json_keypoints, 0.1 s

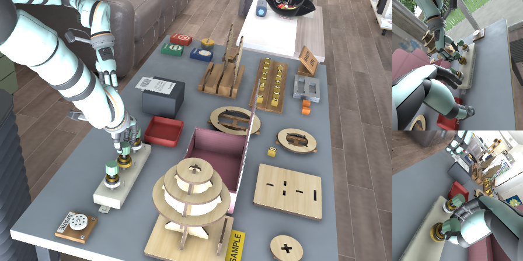R 505 -86 100, 1 1 -100, 45 89 1, 21, tips 13 20 104, 20 53 106, 5 53 106. L 433 100 148, 0 0 -100, -51 86 0, 47, tips 13 -9 104, 20 -69 105, 5 -69 105. Camera 604 -873 732, 7 81 -58, 99 -2 10
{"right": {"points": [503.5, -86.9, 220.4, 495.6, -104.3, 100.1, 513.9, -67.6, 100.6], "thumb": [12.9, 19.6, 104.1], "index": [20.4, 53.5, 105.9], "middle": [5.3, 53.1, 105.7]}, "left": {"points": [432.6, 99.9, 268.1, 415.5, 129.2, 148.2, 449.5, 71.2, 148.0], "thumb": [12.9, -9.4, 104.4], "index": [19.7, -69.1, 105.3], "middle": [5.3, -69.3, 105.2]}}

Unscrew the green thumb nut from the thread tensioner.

{"right": {"points": [502.6, -87.8, 220.9, 503.3, -100.7, 100.9, 503.0, -74.4, 101.0], "thumb": [13.8, 37.6, 99.4], "index": [17.7, 38.5, 100.4], "middle": [5.0, 42.8, 101.4]}, "left": {"points": [432.2, 100.0, 268.5, 415.1, 129.3, 148.6, 449.2, 71.1, 148.5], "thumb": [13.0, -9.0, 104.4], "index": [19.6, -68.8, 105.4], "middle": [5.3, -69.5, 105.3]}}
